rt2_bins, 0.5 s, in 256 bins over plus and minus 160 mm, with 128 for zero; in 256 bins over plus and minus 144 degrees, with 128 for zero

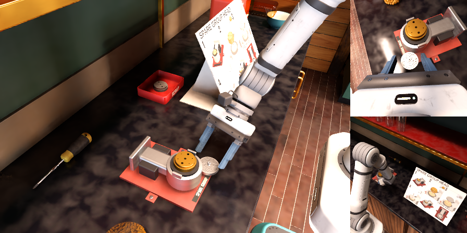R 441 182 980, 20 62 -76, 95 -30 0, 66. Base. Camera 319 640 1506, 34 -68 -65, -88 -47 2

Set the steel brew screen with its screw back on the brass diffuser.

0 129 130 108 128 128 128 101 128 128 128
